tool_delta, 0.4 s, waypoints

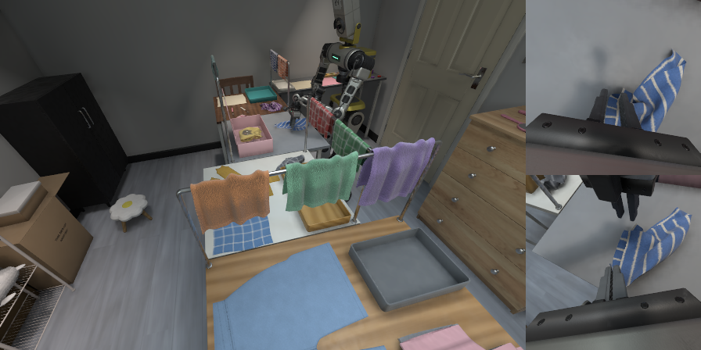R 296 725 1535, -44 74 -51, -76 0 65, 2. L 165 748 1464, -17 99 2, -20 -5 98, 22. Base. Camera 1583, -4 64 77, 100 6 0

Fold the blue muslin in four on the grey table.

R500500500500500500501 L486501512497493494501 B500500500
